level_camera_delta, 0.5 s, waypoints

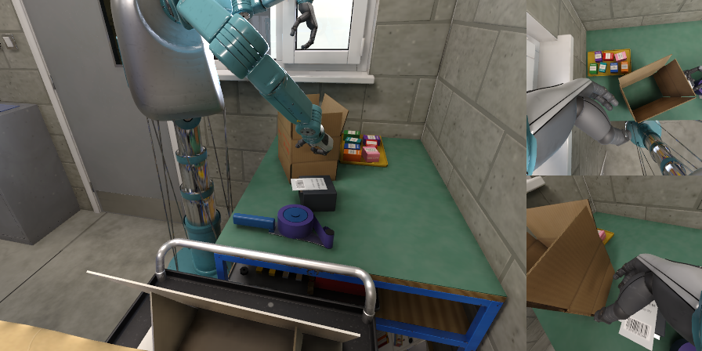R 149 409 899, -33 64 69, 92 37 10, 50, tips 15 4 125, 17 92 127, 5 46 94. L 141 98 1269, -55 72 -42, -72 -67 -19, 55, tips 16 -12 124, 21 -81 125, 4 -82 125. Base. Camera 1409, -1 49 87, 100 3 0

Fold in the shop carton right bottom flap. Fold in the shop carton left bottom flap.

R500500500500500500546t500484498i504513498m499560532 L500500500500500500501t500500500i500500500m500500500 B500500500
